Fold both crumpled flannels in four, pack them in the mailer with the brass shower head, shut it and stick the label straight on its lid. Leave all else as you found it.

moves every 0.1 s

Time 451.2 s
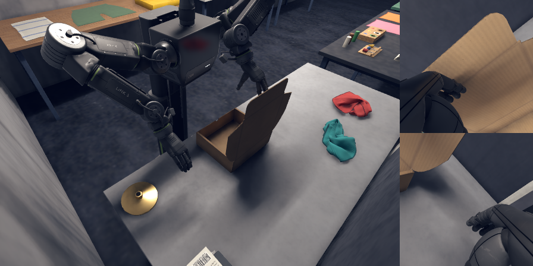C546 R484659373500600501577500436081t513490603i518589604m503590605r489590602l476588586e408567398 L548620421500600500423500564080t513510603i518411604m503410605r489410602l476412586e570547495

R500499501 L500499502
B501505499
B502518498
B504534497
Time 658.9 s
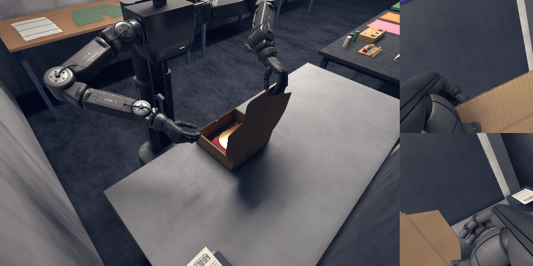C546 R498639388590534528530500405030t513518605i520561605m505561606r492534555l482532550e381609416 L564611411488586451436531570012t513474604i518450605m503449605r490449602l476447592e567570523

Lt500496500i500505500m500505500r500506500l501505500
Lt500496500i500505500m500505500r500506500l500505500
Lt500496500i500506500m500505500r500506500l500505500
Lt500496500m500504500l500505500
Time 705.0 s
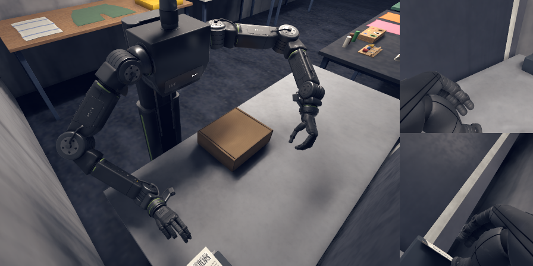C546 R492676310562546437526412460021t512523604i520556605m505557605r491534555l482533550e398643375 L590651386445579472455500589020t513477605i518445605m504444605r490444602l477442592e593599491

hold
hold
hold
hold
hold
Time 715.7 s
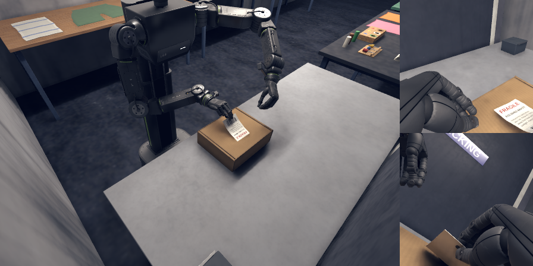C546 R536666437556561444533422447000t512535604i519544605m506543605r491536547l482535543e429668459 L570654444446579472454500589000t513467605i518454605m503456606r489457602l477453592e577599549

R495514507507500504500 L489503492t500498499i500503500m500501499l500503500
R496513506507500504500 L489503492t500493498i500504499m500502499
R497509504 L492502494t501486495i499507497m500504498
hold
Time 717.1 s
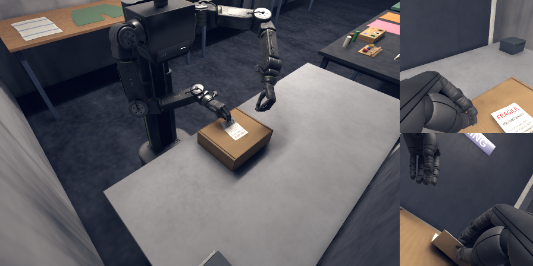C546 R535671439553568449537428441000t512535604i519544605m506543605r491536547l482535543e428669461 L567655441446579472454500589000t512463604i518455606m503458605r489458602l477456592e577599546

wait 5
Rt500508497m498495498
hold
hold
hold
hold
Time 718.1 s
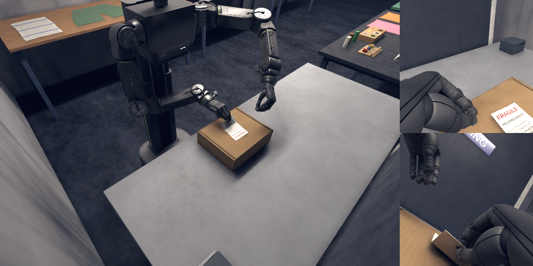C546 R535671439553568449537428441000t512535604i519544605m504543606r491536547l482535543e428669461 L567655441446579472454500589000t512463604i518455606m503458605r489458602l477456592e577599546

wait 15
R497499499500497500500 L484505490
R495499497500495500500 L469511479e496492469
R493499495500493500500e488496484 L457516470e493486455
R493500495500492500500e487496483 L452518467e490490451
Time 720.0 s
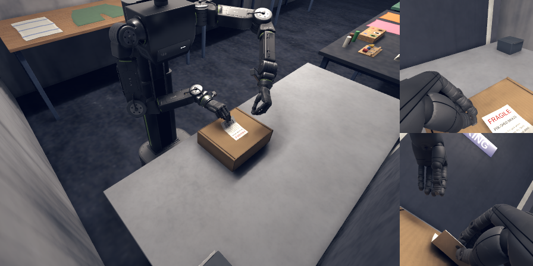C546 R534671439554568451539428443000t512535604i519544605m504543606r491536547l482535543e426667459 L562657438445579471454500589000t512463604i518455606m503458605r489458602l477456592e576597539

R494500496500493500500e489499484 L453522468e488505455
R496499497500495500500 L457524469e487521461
L464527474
L472527479
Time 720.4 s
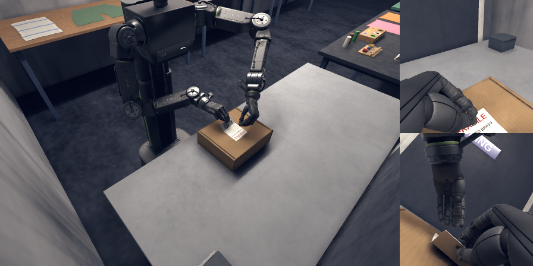C546 R533671437558568455543428445000t512535604i519544605m504543606r491536547l482535543e423667455 L546666426445579472454500589000t512463604i518455606m503458605r489458602l477456592e572600526

L482525487
L490521493
L495514497500500500500
hold
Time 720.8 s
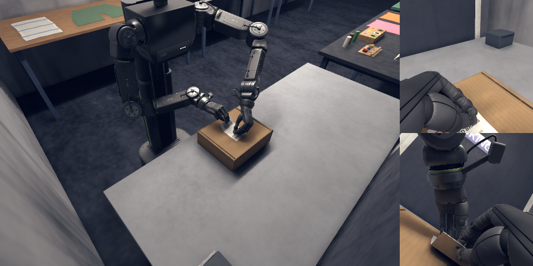C546 R533671437558568455543428446000t512535604i519544605m504544606r491536547l482535543e423667455 L542673422446579472454500589000t512463604i518455606m503458605r490459601l477457592e570608522

Lr500499501
hold
L499502501
hold
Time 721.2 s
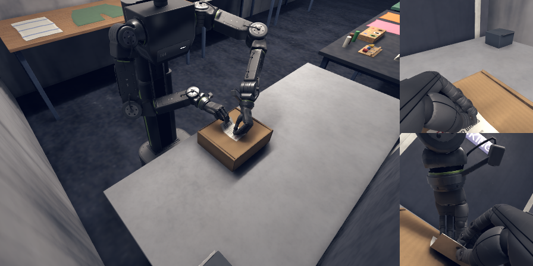C546 R533671437558568455543428446000t511535604i519543604m504544606r491536547l482535543e423667455 L542673422446579472454500589000t512463604i518455606m503458605r490460601l478457592e569608521

hold
hold
hold
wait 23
R500499502500502500500
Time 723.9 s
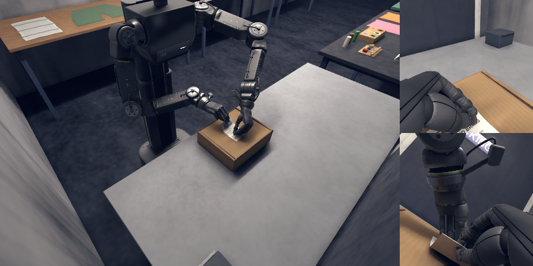C546 R533671437558568455543428446000t511535604i519543604m504544606r491536547l482535543e423667455 L542673422446579472454500589000t512463604i518455606m503458605r490460601l478457592e569608521

R501499503500503500500t500506498m500496498
R501500503500503500500t500502499i500499499m500499499
Rt500499500i500501500m500501500
Rt500499500i500502500m500501500
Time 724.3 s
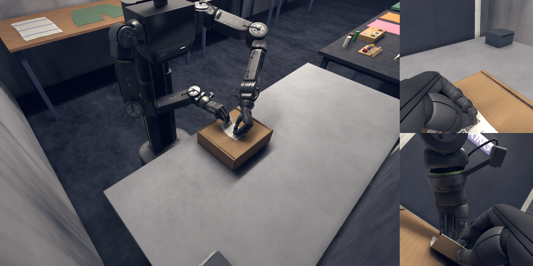C546 R533671438556568453542428444000t511533604i519544604m504545606r491536547l482535543e424667456 L542673422446579472454500589000t512463604i518455606m503458605r490460601l478457592e569608521

Rt500498500i500502500m500502500
Rt501497500i500503500m500503500
Rt501494500i500506501m500507500r500499501l500500501
Rt502489500i500509501m500510500l500499503
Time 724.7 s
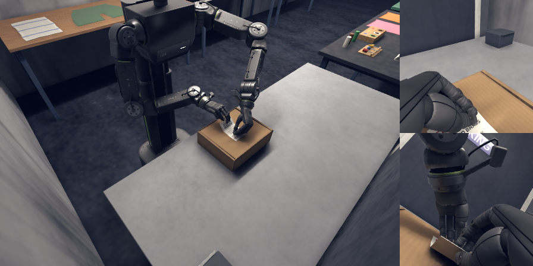C546 R533671438556568453542428444008t511529604i519549605m504550606r491535547l481535543e424667456 L542673422446579472454500589000t512463604i518455606m503458605r490461601l478457592e569608521

Rt502489500i501507501r500499505
Rt502491500i501505500m501504500l501499504
R500499501t503494500
Rr500500502l500500502
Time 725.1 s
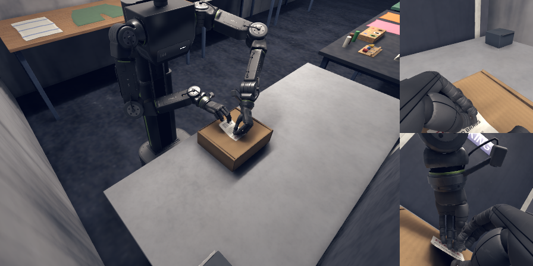C546 R533671438556568453542428444024t512519604i520555605m505556606r491535552l482533548e424667456 L542673422446579472454500589000t512463604i518455606m503458605r490461601l478457592e569608521

R499499502t503497500i500502500m500501499r500500502
R495498505t501498501m500501500l500500501
R492498508i500502501m500502500r500500502
R489498511t499502500i500502500m500502500l501500501
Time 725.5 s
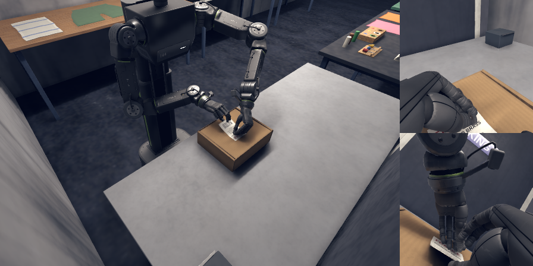C546 R532670439556568453542428444028t514517605i520558606m505557605r491534554l481533549e424667457 L542673422446579472454500589000t512463604i518455606m503458605r490461601l478457592e569608521

R488498512i500502500m500503500
R488498513t499502500m500502500 L499501501
R487495515r500499501l500499501
R483490519
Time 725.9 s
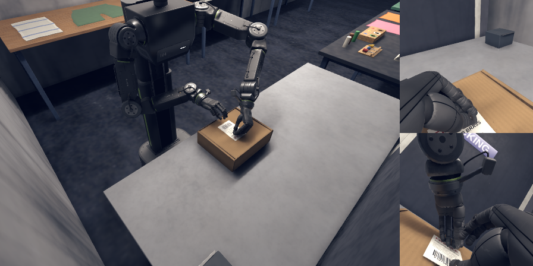C546 R528669443556568454542428444028t513519605i520559605m505559605r491534555l482533550e421668459 L542673422445579472454500589000t512463604i518455606m503458605r490461601l478457592e569608521

R479485523e488503508
R483487519e491502506
R489492511
hold
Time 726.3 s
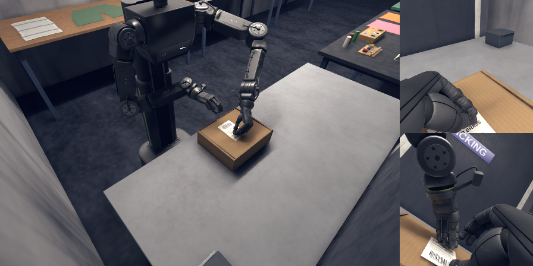C546 R523666449556568453542428444028t513519605i520559605m505559605r491533556l482533550e417669461 L542673422446579472454500589000t512463604i518455606m503458605r490461601l478457592e569608521

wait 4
R500499500
R501499501
hold
R500500501
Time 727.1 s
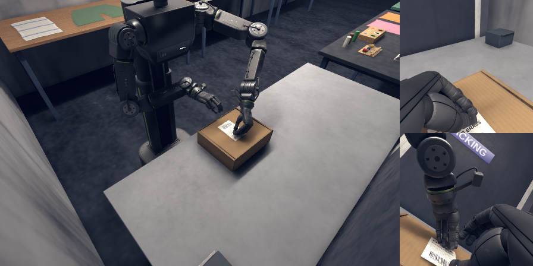C546 R523666449556568453542428444028t513519605i520559605m505559605r491533556l482533550e417669461 L542673422446579472454500589000t512463604i518455606m503458605r490461601l478457592e569608521

hold
R499500500
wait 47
R487494489 L498495502501498498500
R475489479501499500500 L497489504503497496500
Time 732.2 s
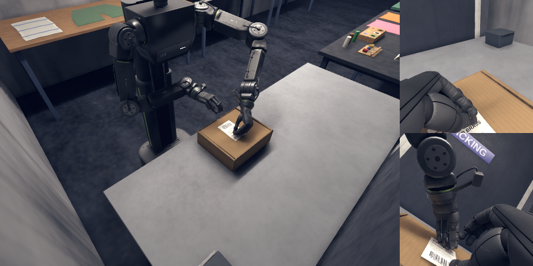C546 R523666449556568453542428444028t513519605i520559605m505559605r491533556l482533550e417669461 L542673422446579472454500589000t512463604i518455606m503458605r490461601l478457592e569608522

R468486471502498501500 L495489507506494491500t501499499i500502499m500499500r499496501l499498500
R467487471502497501500e465483470 L493492510508491486500t500501500i500501500m500498500r500497500l499498500
R469489473502496501500 L492497512509489483500t500508500i500494500m500492500r500493500l500494500
R471491474502496502500i500501500m500501500 L493499512509488482500t500503500i500499500m500497500r500497500l500497500
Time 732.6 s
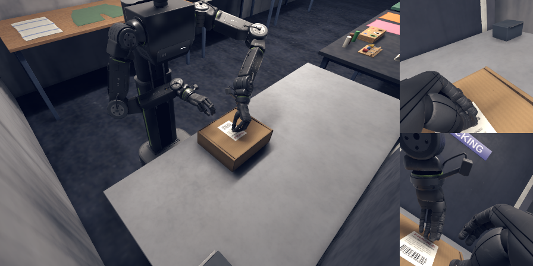C546 R513662439557570457544430444028t513519605i520559605m505559605r491533556l482533550e405664452 L540671425458587475447499585000t512466604i518455606m503455605r490455602l477454592e570610523

R472491474502496502500 L493500511509488482500t500507500i500494500m500493500r500493500l500494500
R471491473502496502500t500498500i500503500m500502500 L493502511509489482500t500502500i500498500m500498500r500497500l500497500
R470490471503496502500t500497500m500502500e464466469 L493503510508490484500t500506500i500494500m500494500r500494500l500494500
R469489469504496503500m500502500e464460468 L493505509507492486500
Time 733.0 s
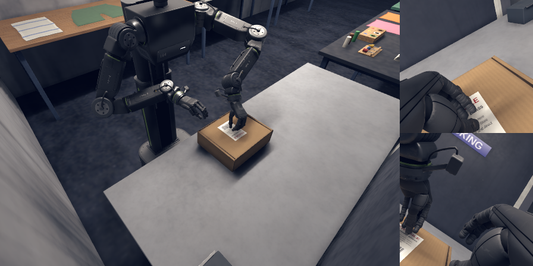C546 R504659430557573462548432444031t513518605i520562605m505561605r491533556l482533550e394656443 L539672428479596480437502577009t512471604i518450606m503450605r490449602l477448592e568610520

R468486464505497503500t500493500i500506500m500507500e464452466 L495509506505494490500
R469485462506498504500t500498500i500502500m500502500e466448468 L497512504504496494500l500498500
R477487472t500494500i500506500m500506500 L499510503t500507500i500494500m500494500r500494500l500493500
R487492484t500490500i500510500m500510500 Lt500512500i500489500m500488500r500490500l500489500
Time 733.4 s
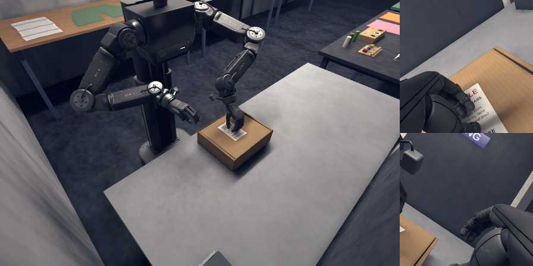C546 R494655419555577468553438442040t513513605i520566605m505566605r491533556l482533550e383640433 L538675429489598484433504574018t512476604i518445606m503445605r489445602l477443592e566611516

Rt500485500i500515500m500515500 L500502502t500516500i500484500m500486500r500485500l500485500
Lm501484501r500487500l500489500
Lm501487500
Lm500489500r500497500
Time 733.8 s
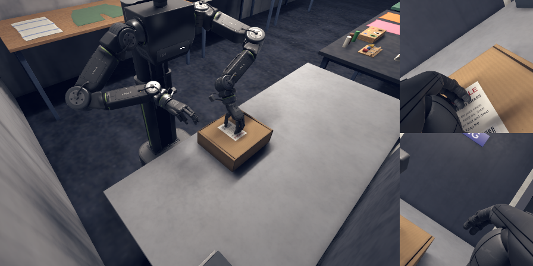C546 R493654417555577468553438442069t513499605i520580605m506580605r491533556l482533550e382638432 L538676430489598484432504574048t512491604i518430606m504430605r489429602l477428592e566611516

hold
Rt500497500i500503500m500503500 Lt501503500i500498499m500494500r500498500l500498500
Rt500492499i500507500m500509500 Lt501509500i500493500m500490500r500492500l500494498
Ri500507499 Lt501517499i500488500m500485499r500485500l500490496
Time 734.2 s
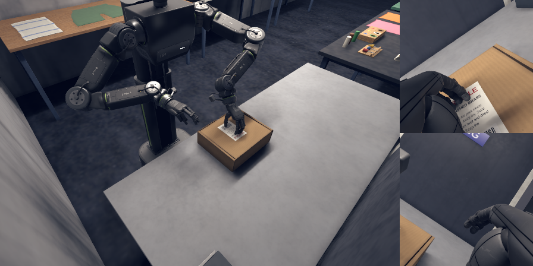C546 R493654417555577468553438442078t513494604i520584605m506585606r491533556l482533550e382638432 L538676430489598484432504574057t513494604i518427605m504421605r489426602l477424591e566611516

Rt500495499i500505499 Lt501518498m500484499r500485499l500491496
Lt500512498i500493499m500491499r500488499
Lt500502500m500502501r500492499
Lt499497501m500507501r500500501
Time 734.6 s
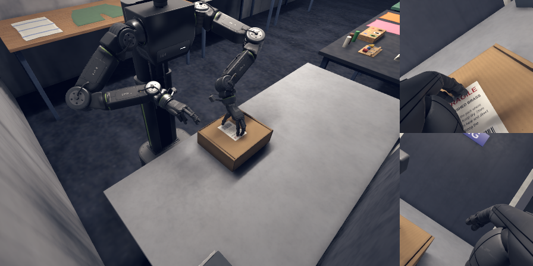C546 R493654417555577468553438442081t513490603i520590604m506590605r491533556l482533550e382638432 L538676430489598484433504574080t513511603i518416605m504407604r489409601l477416588e566612516

Lm500507501r500504501
Lt500498501m500506501
Lm500505501r500503500
hold
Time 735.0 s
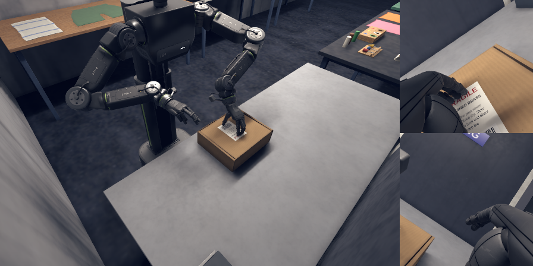C546 R493654417555577468553438442081t513489603i520589604m506590605r491533556l482533550e382638432 L538676430489598484433504574080t513508604i518415605m504413605r489413602l477416588e566611516

Lm499505501
hold
L500494502e501494499
L500482502e503487500
L503471505i500499501m500502501r500499500e507480505
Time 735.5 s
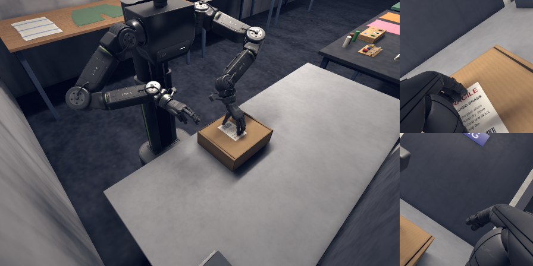C546 R493655417555577468553438442081t513489603i520589604m506590605r491533556l482533550e382638432 L538674430489598484433504574078t513507604i518415605m503417606r490414602l477416588e566610516

L507466512499500500500m500498500
L515469522498500499500t500501500m500496500l499498499
L522475534497500498500
L528479542497500498500i500499500r500499500
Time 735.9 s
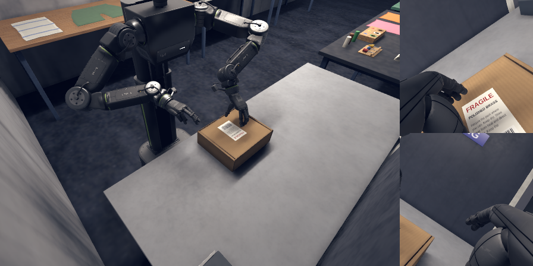C546 R493654417555577468553438442081t513489603i520589604m506590605r491533556l482533550e382638432 L542665435490598483433506574080t513508604i518414605m503414606r489413602l476414587e570604522

L531481547497500498500e519487555
L532482548497500497500t500501500m500498500r500499500e516485557
L532482548496501497500r500499500
L532483548496500497500t500501500i499499500r500499500l500499499
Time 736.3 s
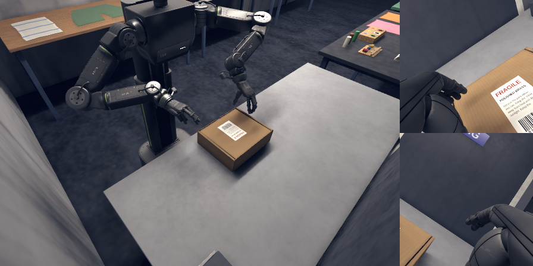C546 R493654417555577468553438442081t513489603i520589604m506590605r491533556l482533550e382638432 L551659448493598479433510573080t513509604i518413605m503413606r489412602l476414587e576600541

L532482548496500498500r500499500
L533482549497500497500t500501500m501499500r500499500
L532482549497500497500
L532483548497500497500t500501499i500497499m500499499r500499500l500497498
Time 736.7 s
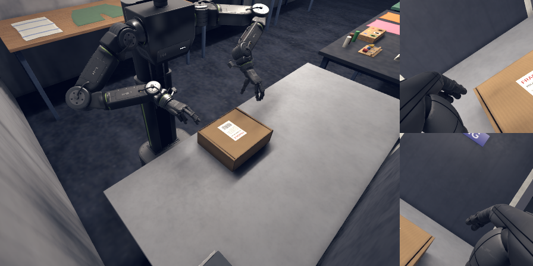C546 R493654417555577468553438442081t513489603i520589604m506590605r491533556l482533550e382638432 L563653465496597475434516573080t513510603i517413605m504411606r489411602l477415587e576598563

L532483548497500498500
L526486540497500498500
L517490526
hold
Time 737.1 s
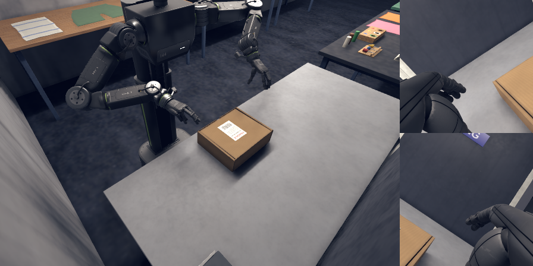C546 R493654418555577468553438442081t513489603i520589604m506590605r491533556l482533550e382638432 L571648478498596471434521572080t512510603i517411604m503411605r489410602l477415587e571597581

hold
hold
hold
hold
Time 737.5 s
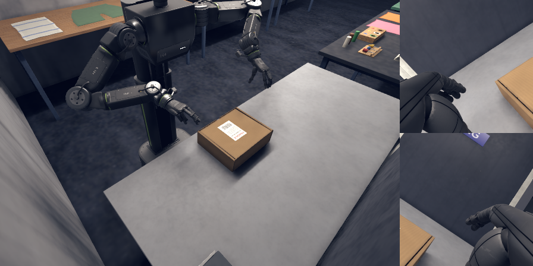C546 R493655417555577468553438442081t513489603i520589604m506590605r491533556l482533550e382638432 L572648479498596471434521572080t513510603i517410604m503411605r489410602l477415587e571596582

hold
hold
L500500501
hold
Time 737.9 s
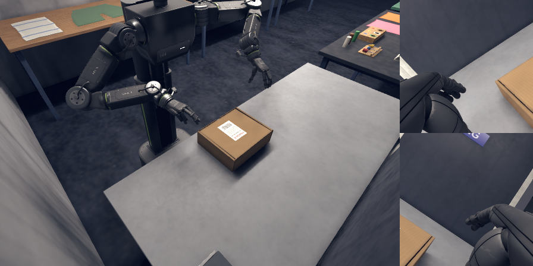C546 R493654418555577468553438442081t513489603i520589604m506590605r491533556l482533550e382638432 L572648479498596471434521572080t513510603i517410604m503411605r489410602l477414587e571596582

hold
hold
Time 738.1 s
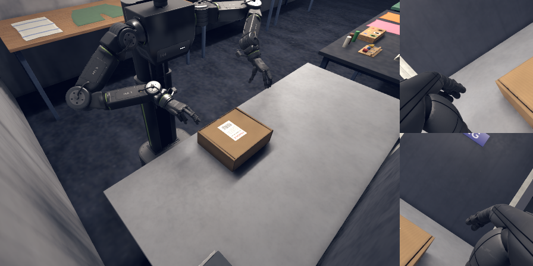C546 R493654417555577468553438442081t513489603i520589604m506590605r491533556l482533550e382638432 L572648479498596471434521572080t512510603i517410604m503411605r489410602l477414587e571596582

Ll499498499
done
